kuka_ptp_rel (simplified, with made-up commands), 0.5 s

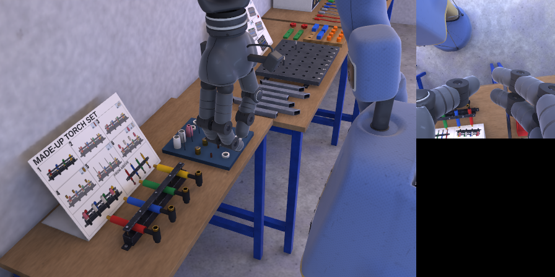R joints 168 -15 -103 70 57 96 -130, 216 426 572, -7 1 -100, 10 99 0, 14, tips 0 -19 176, 15 17 178, -15 17 178. Torso joints 505. Base. Camera -79 963 998, 45 -68 -58, -86 -52 -5

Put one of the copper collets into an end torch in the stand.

PTP_REL {A1 -3.24, A2 5.19, A3 -2.11, A4 5.97, A5 -13.46, A6 -7.27, A7 0.92}
GRIP(13.6)
